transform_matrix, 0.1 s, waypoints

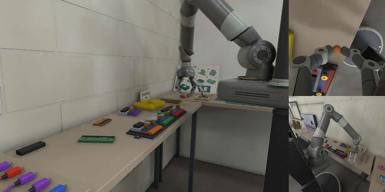R 467 -152 891, -2 -2 -100, -89 -46 3, 14, tips 0 -20 176, 30 111 168, 0 18 178, -30 111 167. Base. Camera -129 963 1085, 64 -75 -17, -76 -65 1
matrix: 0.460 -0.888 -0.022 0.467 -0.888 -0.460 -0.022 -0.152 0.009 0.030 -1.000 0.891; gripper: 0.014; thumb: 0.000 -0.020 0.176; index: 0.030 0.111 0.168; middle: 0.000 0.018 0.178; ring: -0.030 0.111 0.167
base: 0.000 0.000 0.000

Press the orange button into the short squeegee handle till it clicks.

matrix: 0.450 -0.893 -0.027 0.462 -0.893 -0.450 -0.018 -0.117 0.004 0.032 -0.999 0.891; gripper: 0.000; thumb: 0.000 -0.017 0.175; index: 0.030 0.110 0.168; middle: 0.000 0.013 0.177
